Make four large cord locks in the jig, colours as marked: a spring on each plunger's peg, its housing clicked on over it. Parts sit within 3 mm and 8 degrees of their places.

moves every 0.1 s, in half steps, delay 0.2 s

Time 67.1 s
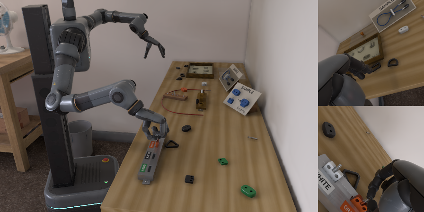C524 R495633482513597479599486498000t517537607i524552608m506544569r487541562e390613530 L489605703500600500402500482096t517513622i529394623m506393625r482393621e399549759

hold
hold
R500502500
R500504500
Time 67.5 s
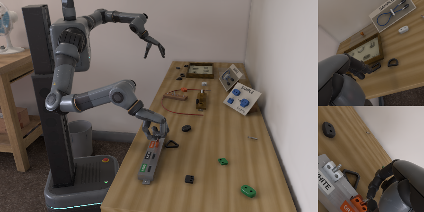C524 R495633482513597479599486498000t517537607i524552608m506544569r487541562e390613530 L489605703500600500402500482096t517513622i529394623m506393625r482393621e399549759

R500506500
R500498500
hold
hold
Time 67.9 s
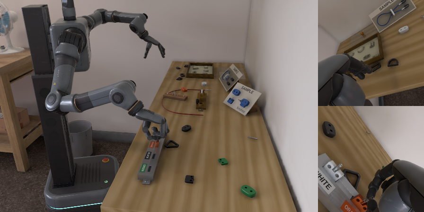C524 R495633482513597479599486498000t517537607i524552608m506544569r487541562e390613530 L489605703500600500402500482096t517513622i529394623m506393625r482393621e399549759

hold
R500500500
hold
hold
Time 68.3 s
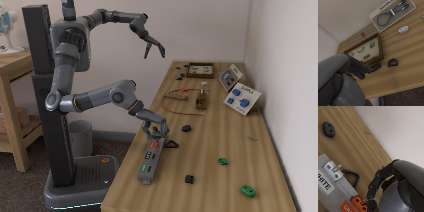C524 R495633482513597479599486498000t517537607i524552608m506544569r487541562e390613530 L489605703500600500402500482096t517513622i529394623m506393625r482393621e399549759

R502498499
R502494499
R500492500
R498492501
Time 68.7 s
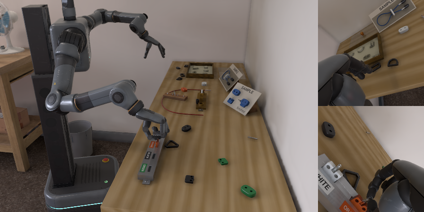C524 R496632482513597479599486498000t517537607i524552608m506544569r487541562e390613530 L489605703500600500402500482096t517513622i529394623m506393625r482393621e399549759

hold
R497498500
hold
hold
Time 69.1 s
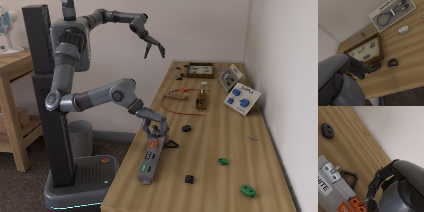C524 R495631482513597479599486498000t517537607i524552608m506544569r487541562e390612529 L489605703500600500402500482096t517513622i529394623m506393625r482393621e399549759

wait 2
R500502500
R500504500
R500504500
R500504500
R498504501
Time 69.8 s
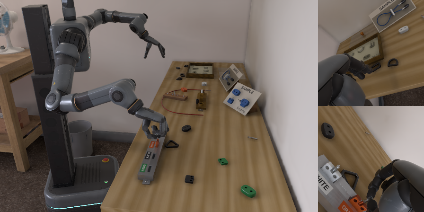C524 R495632482513597479599486498000t517537607i524552608m506544569r487541562e390613530 L489605703500600500402500482096t517513622i529394623m506393625r482393621e399549759

R498504501
R500504500
R500506500
R500506500
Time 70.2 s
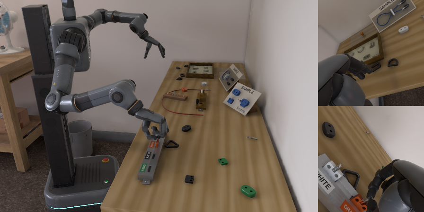C524 R495633482513597479599486498000t517537607i524552608m506544569r487541562e390613530 L489605703500600500402500482096t517513622i529394623m506393625r482393621e399549759

R500498500
Ri500499500
Ri500499500
R500500500
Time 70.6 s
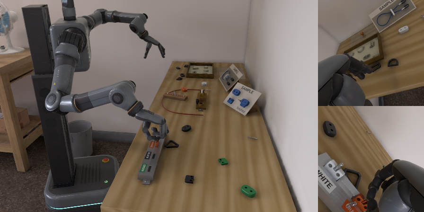C524 R495633482513597479599486498000t517537607i524551608m506544569r487541562e390613530 L489605703500600500402500482096t517513622i529394623m506393625r482393621e399549759

Rt500501500i500499500
hold
hold
R498492501500496500500
